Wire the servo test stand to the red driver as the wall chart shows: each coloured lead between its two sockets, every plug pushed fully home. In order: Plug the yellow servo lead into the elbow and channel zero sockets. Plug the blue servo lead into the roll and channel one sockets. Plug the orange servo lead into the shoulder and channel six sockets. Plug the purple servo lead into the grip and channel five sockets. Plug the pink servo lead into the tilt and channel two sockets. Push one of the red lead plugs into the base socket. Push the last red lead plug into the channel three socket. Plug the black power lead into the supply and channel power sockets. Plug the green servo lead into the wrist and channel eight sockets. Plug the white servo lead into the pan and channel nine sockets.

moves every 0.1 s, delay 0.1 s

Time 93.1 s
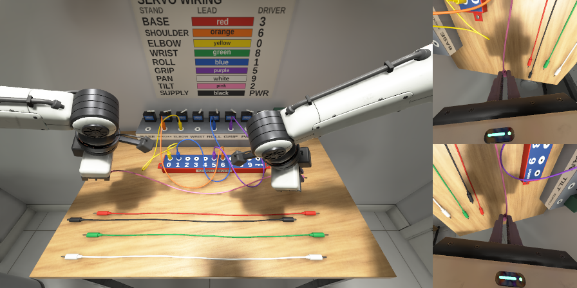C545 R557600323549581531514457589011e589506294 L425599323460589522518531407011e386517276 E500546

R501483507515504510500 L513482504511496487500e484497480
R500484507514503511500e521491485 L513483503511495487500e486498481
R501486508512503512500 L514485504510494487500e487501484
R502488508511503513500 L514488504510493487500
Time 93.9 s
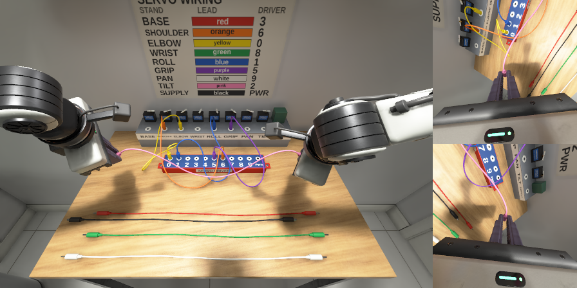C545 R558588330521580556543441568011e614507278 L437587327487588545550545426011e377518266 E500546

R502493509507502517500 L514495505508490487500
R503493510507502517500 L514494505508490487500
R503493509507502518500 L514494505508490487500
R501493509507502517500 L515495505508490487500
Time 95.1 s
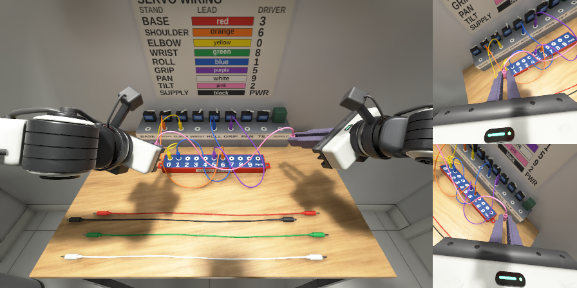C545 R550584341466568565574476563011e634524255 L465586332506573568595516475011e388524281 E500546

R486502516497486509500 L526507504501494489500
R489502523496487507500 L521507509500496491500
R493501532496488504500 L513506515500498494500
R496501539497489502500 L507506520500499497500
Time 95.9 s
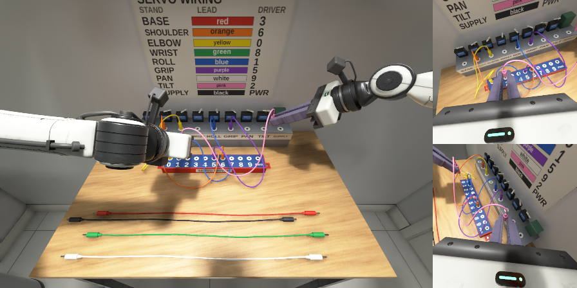C545 R543586367438568539549495587011e621528279 L476593345511570570599500484011e396530288 E500546

R501515521497497499500 L500526511
R501518513497499499500 L500529506
R500517508498500500500e493505506 L500527503e504513503
R501516504 L500521501
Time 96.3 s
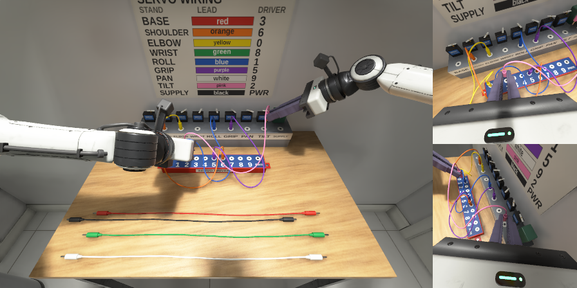C545 R543593375437571532545499589011e614533285 L476605349511570570599500484011e397537289 E500546

R501512502 L500514500
R500507501 L499509500
R500502501
hold
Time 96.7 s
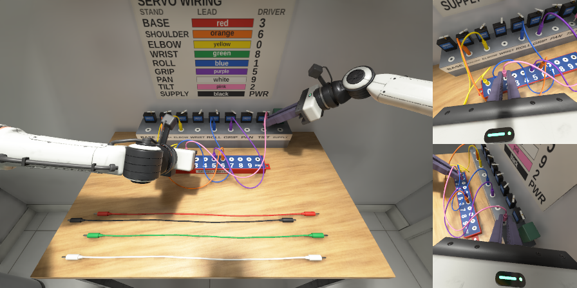C545 R543598376437570532545500589011e613535286 L476611350511570570599500484011e398540289 E500546

hold
hold
R500502500 L500501500
R500505499 L500503500
R500507500 L500506500
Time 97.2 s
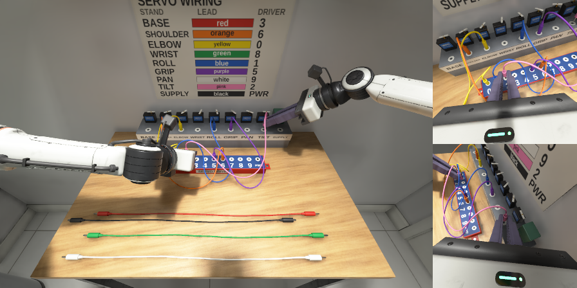C545 R543599376437571532545500589011e613536286 L476611350511570570599500484011e398541289 E500546

R500508500 L500508499
R500508500 L500508499
R500507500 L500506500
R500506500 L500505500
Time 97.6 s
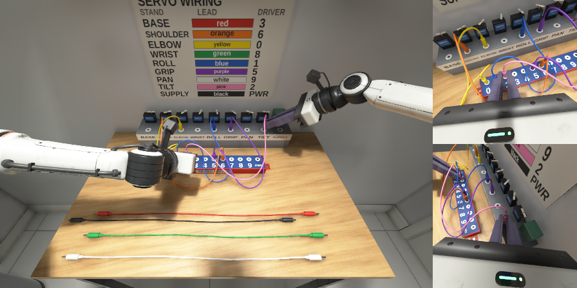C545 R543602376437570533545499589011e613538287 L476614350511570571599500484011e398543290 E500546

hold
hold
hold
R500505500 L500505500
R500508500 L500508500
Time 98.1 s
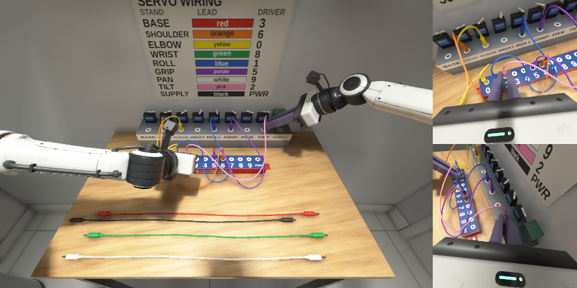C545 R543602376437570533545499589011e613538287 L476614350511570571599500484011e398543290 E500546

R500511500 L500511500
R500514500 L500514500
R500515500498500499500 L500515500
R500513500 L500512500
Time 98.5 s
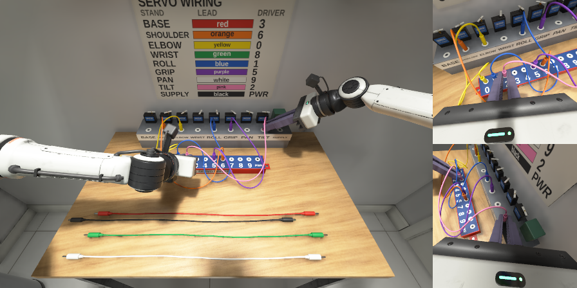C545 R543604377436569533545499589011e613540287 L476616350511568572599500484011e398545290 E500546

R500511500 L500511499
R500509500 L500509499
R500506500 L500506499
R500503500 L500504499e502496502
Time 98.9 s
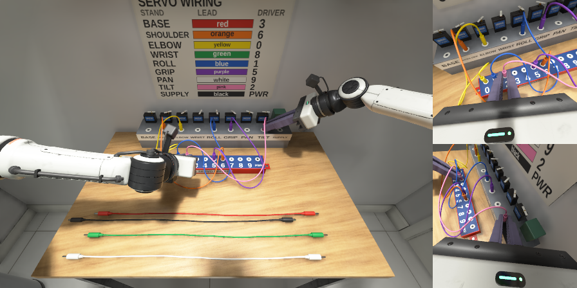C545 R543604377436570533545500589011e613539287 L476616350511569572599500484011e398545290 E500546

Re499497501 L500503499
hold
hold
R500503500500500499514 L500503499498500500515
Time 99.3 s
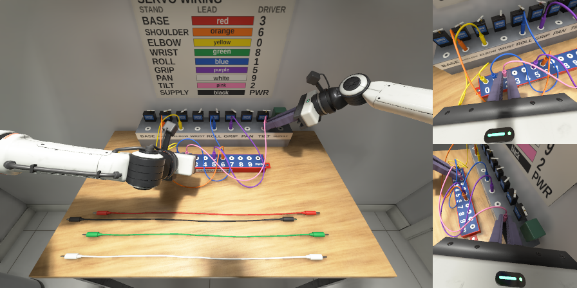C545 R543602376436570532545500589011e613537287 L476615350511569571599500484011e398543290 E500546

R500503500500500499508 L500503499498500500508
hold
hold
hold
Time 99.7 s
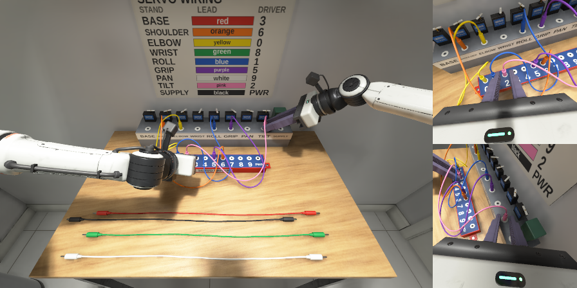C545 R543603376437571532545500589019e613537287 L476616349511571570599500484019e398543290 E500546

hold
R500499500
R501498499 L500498499
R503495498 L500495496
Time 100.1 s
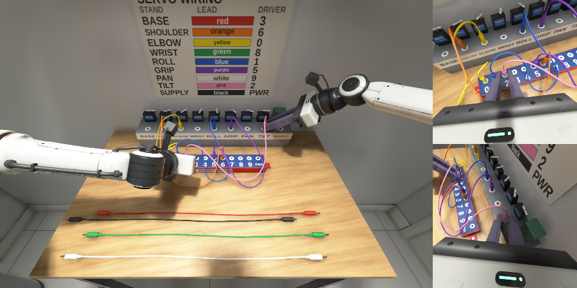C545 R543603376437571532545500589019e613537286 L476615349512571570599500484019e398542290 E500546

R508489496500500500504 L498489492500500501504
R511483494499500499508 L497483488500500501508
R513479491499499497500 L496479486498502502500
R511477489499498495521e506479493 L495477485496504505521e493477497
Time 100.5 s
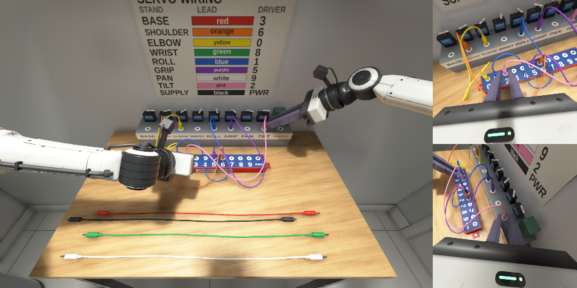C545 R548596374438572532545499589027e616533284 L475608344511572569598501483027e396539288 E500546

R509478489498498492500e502476496 L492477488494505508500e496473497
R507480489497497489509 L491480490492507509509e498473496
R505484487496497487500 L490483492491509510500
R503486486496497486500 L489485492490510512500
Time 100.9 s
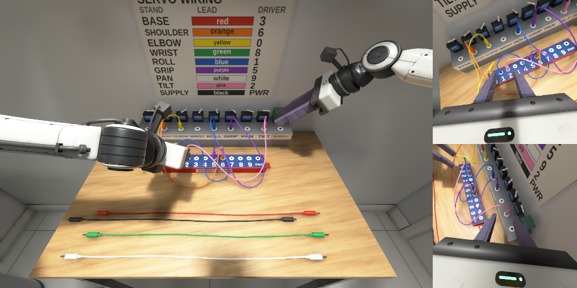C545 R551587368449582527541496591049e616523282 L471599340508580560595511472049e394527286 E500546

R503489484496496486500 L487487491490510512500
R505492482496496485500 L485490490490509512500
R505494480496496485500 L483492489489509512500
R506495479496497486504e493480499 L483493488489510512504
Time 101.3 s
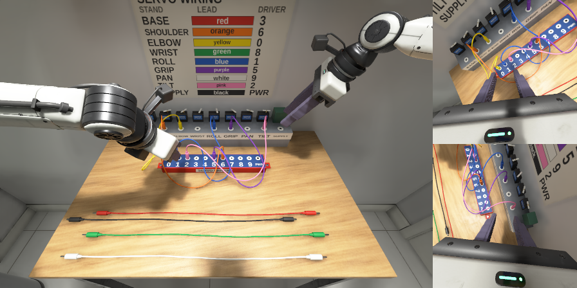C545 R553583361467592520535492593049e613515283 L465594335501589546587522455049e393519284 E500546

R506498477496497486500 L481494487490510512500
R506500476496496486500 L480496487490510512500
R506502475496496486500 L479498486490510512500
R506504475496496486504 L479499486490509512497
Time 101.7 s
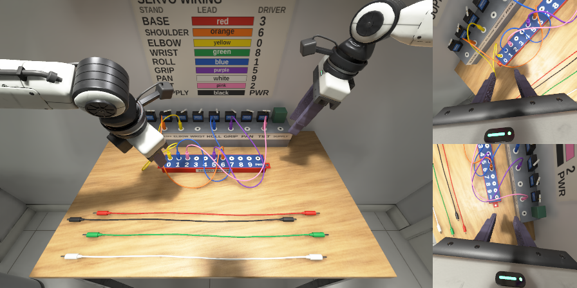C545 R556583350486598514528490596053e611508282 L456592329491594532574528439053e393516282 E500546

R506506474496496486500 L478501486490509512500
R507507474496497486497e491486501 L478503486490510512500e503493500
R507509473496497485500 L478504485490510512500
R507509473496496485500 L478505485490509512500
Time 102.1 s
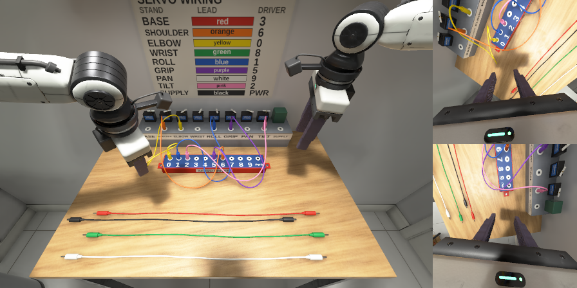C545 R559586339507599509521490597053e607503282 L447594323478596520559529424050e393514282 E500546

R506511474496496486500 L478507485490509513500
R507513474496497486500e492503508 L478508486490510512500
R507515474496497486500e490505510 L479509486490510512500
R506515475496496486500 L479510486490510512500
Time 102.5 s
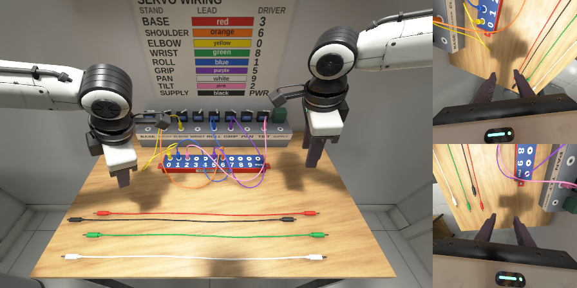C545 R562592327528596505513491599050e603503285 L437597316463592510541526413050e395514284 E500546

R506516476496496486500 L480512486490510512500
R505517477496497486500 L481513487490509512500
R505518479496497486500e481512517 L482513489491509512500
R505519480496497486500e481519519 L483514489491510512500
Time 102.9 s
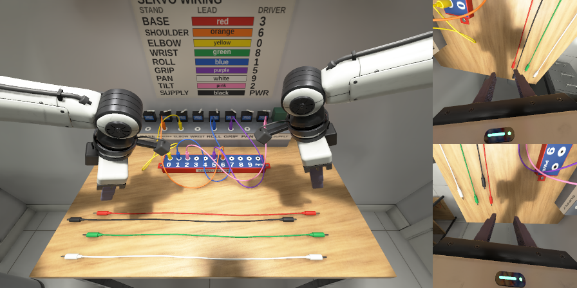C545 R565599318548588502506494600050e595505291 L429602311448585503524518405050e398516287 E500546

R505522481497496486500e476517519 L484517489490510512500
R505524482497496486500 L485520490490510512500
R504524484497497488500 L487521492491509510500
R503523486497498490500 L489519493493507509500
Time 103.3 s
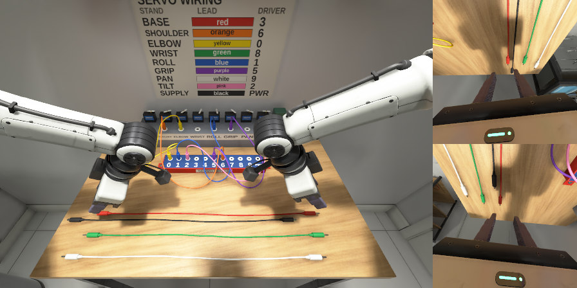C545 R567609310565576502500498600050e583513299 L422611306434575499507505400050e404522292 E500546

R502518490498498493500 L493514494495505506500
R501513494499499495500 L496510497497503504500
L497505498
R500502499 L499502499
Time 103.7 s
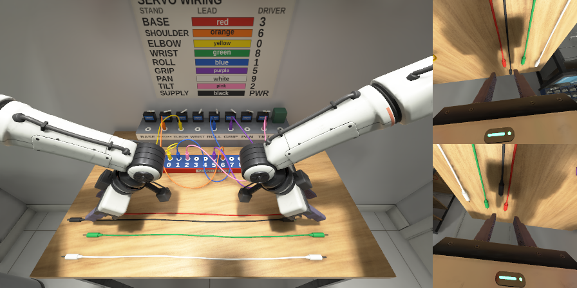C545 R568615307571570501498500600050e577519302 L420615304429570499502500400050e407526294 E500546

hold
L501500500500501500500
hold
R500500500499500500478 L500501500500500500476
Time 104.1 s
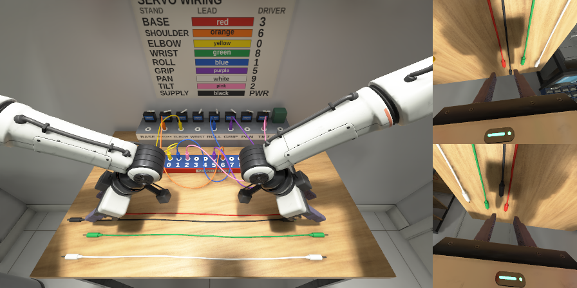C545 R568615307571571501499499600050e577519302 L420615304429571499501500400050e407526294 E500546

R499503500 L501503501500500500500
R498507500500500500471 L502507501500501500469e506501503
R498510500 L502511501500502500500
R498512499500501500500 L502512501500502500500
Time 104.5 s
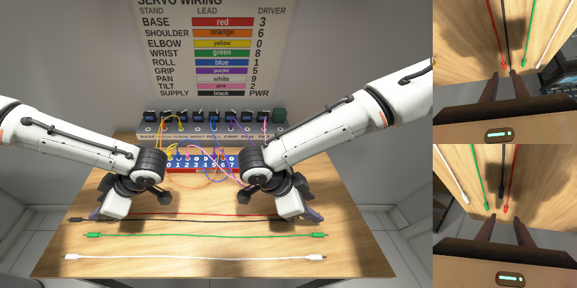C545 R567618307571570501499500600033e576521303 L421618305429570500500500400019e408527295 E500546

R498511500 L502511501
R499509500 L501509501
R500506500 L500505501
R500503500 L500503502
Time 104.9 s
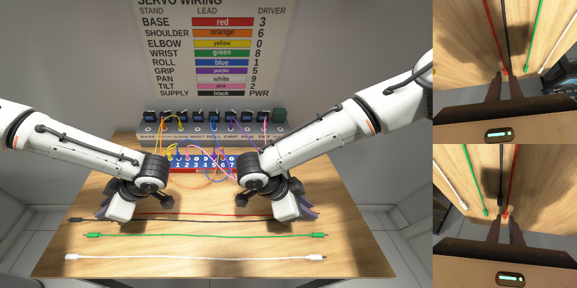C545 R567622306571570500500500600021e575524303 L421622305429570501499500400019e410529296 E500546

R500503500 L500503502
R500505500 L500504501
R500504500 L500504500
R500503500 L500503500
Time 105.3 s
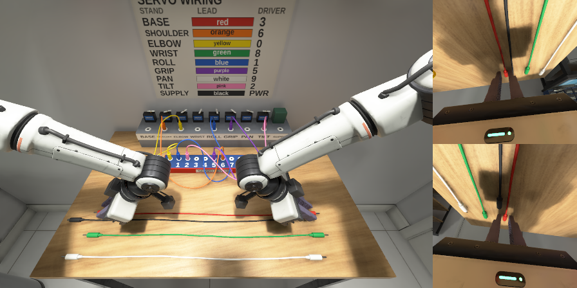C545 R567623307571570500499500600021e574525304 L421623306429570501499500400019e410530297 E500546

Re503504500
hold
hold
R500502500500500501479 L500503500500500499481
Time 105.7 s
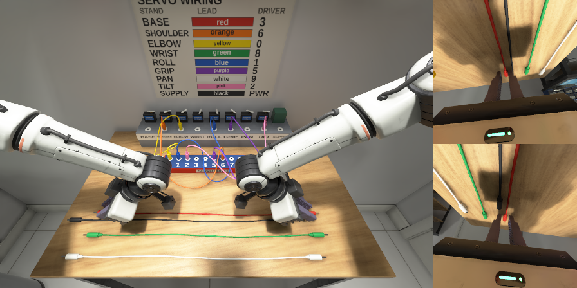C545 R567623307571570500499500600021e575526304 L421623306429570501499500400019e410530297 E500546

hold
hold
hold
hold
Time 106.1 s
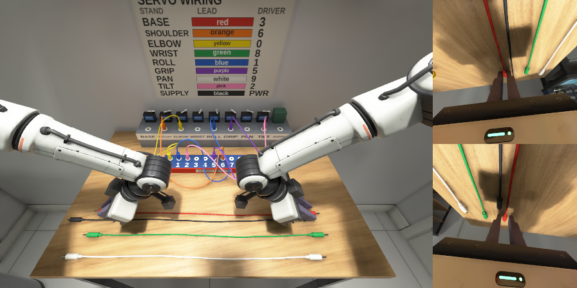C545 R567623307571571500500500600011e575526304 L421623306429570501499500400011e410530297 E500546

hold
hold
hold
R500498500 L500499501
R499493500 L501494501
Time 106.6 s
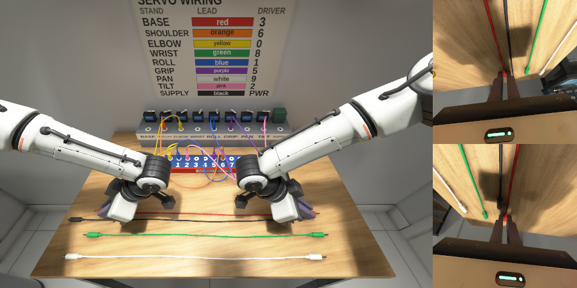C545 R567623306571571500499500600010e575526304 L421623306429570501499500400011e410530296 E500546

R496485501501501501500 L502486501501500499500
R494480501502501502500 L503480501503499498500
R492478503504501504500 L502478504506499496500
R489478505507502507500 L501479507509498495500
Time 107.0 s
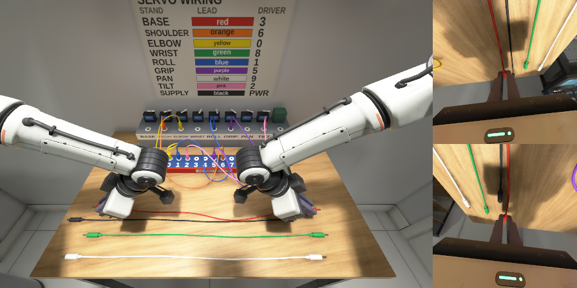C545 R564615307568573502501496600010e578520302 L422615307432573504500505400011e407525294 E500546

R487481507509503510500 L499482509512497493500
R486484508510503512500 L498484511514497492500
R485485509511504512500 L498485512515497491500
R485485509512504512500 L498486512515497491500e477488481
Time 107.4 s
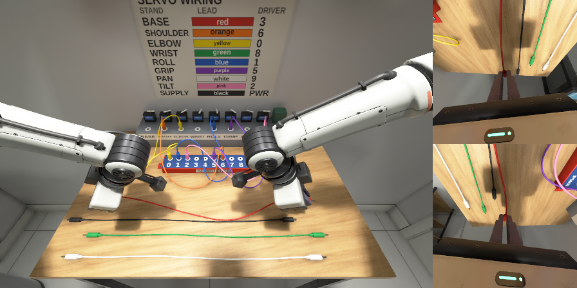C545 R558607310555583511507482598010e585512298 L422608311440578517506525403011e397519287 E500546

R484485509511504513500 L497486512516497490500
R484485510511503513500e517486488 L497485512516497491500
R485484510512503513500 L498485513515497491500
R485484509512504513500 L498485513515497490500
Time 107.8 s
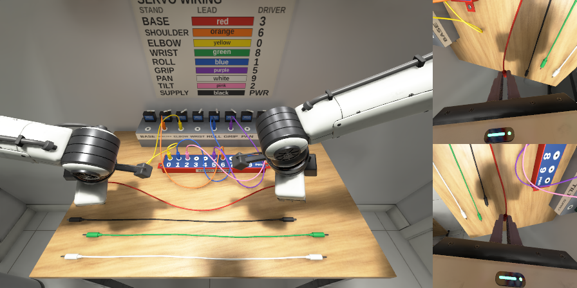C545 R551600314539589524517468593010e592507293 L420601317450580533515546412011e388516278 E500546

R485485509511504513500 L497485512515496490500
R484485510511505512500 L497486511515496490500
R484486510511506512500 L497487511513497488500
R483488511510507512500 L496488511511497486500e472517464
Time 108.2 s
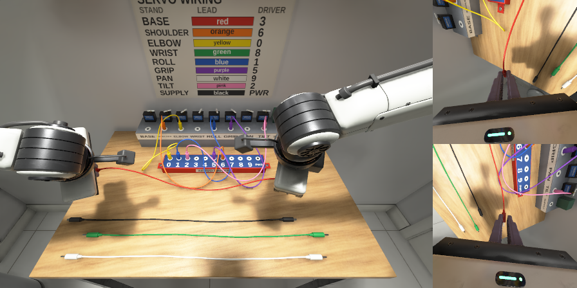C545 R544594318524590536532457585000e598505289 L419595322461579548529560425011e378518266 E500546

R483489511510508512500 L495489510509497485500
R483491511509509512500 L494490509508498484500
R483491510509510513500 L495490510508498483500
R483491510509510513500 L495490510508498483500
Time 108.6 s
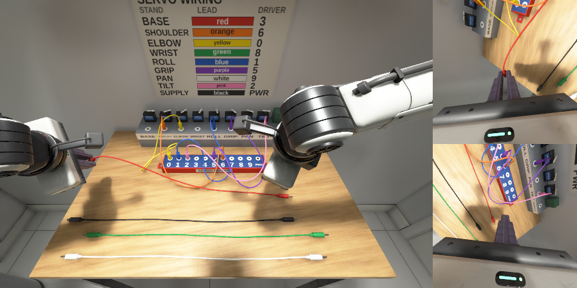C545 R537589323512588547551454573000e599505289 L417590326478579557546560435011e368527248 E500546

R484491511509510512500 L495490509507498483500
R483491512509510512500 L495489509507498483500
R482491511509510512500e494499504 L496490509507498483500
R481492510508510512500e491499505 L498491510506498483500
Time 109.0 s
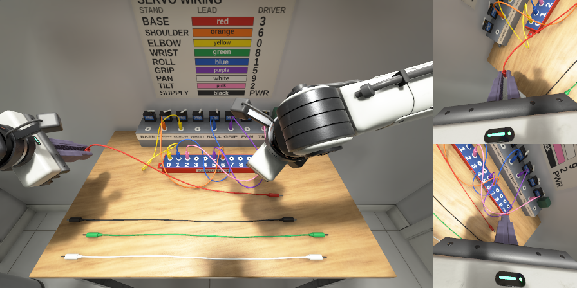C545 R529585328504582556570457557000e597506290 L415586330496576565563553443011e365534232 E500546

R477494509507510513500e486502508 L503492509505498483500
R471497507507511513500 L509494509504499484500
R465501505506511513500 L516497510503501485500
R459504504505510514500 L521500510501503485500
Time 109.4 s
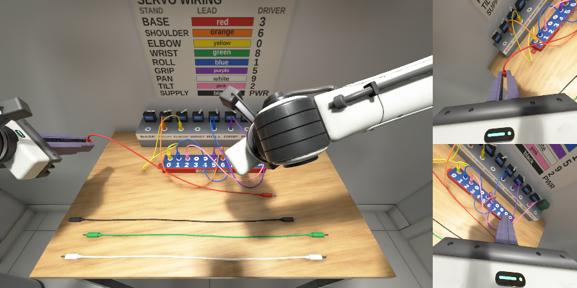C545 R516584331499577564585467541000e588508296 L418583334513570570575539447011e364537227 E500546

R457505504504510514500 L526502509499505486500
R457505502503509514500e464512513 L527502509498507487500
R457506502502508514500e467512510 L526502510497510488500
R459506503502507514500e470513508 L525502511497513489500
